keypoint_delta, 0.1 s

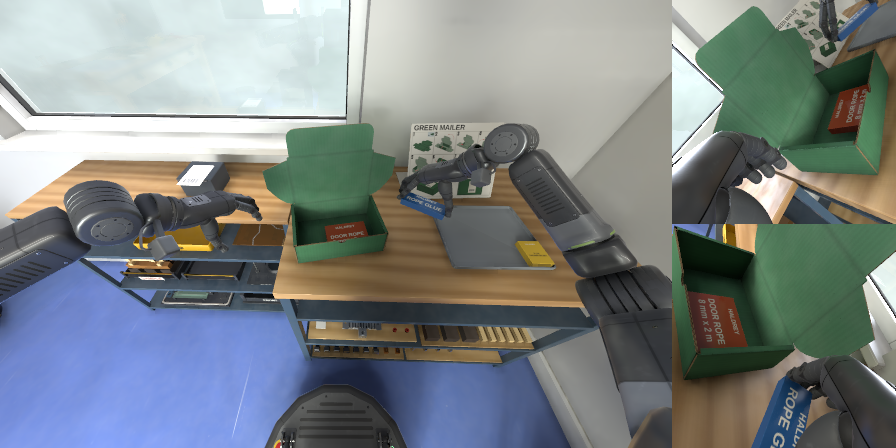R 230 399 439, 0 100 0, -81 0 58, 96, tips 14 -17 121, 22 111 122, 4 109 125, -12 108 121, -28 100 105. L -215 382 331, 16 97 20, -62 26 -74, 83, tips 15 3 124, 21 -95 125, 4 -96 125, -13 -97 122, -27 -97 106. Base. Head 0 42. Camera 519, 0 74 68, 100 0 0

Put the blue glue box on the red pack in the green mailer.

R468496496506501518494501481t499514503i499485505m500494501r501496501l500500500 L500500500t500500500i500500500m500500500r500501500l500500500
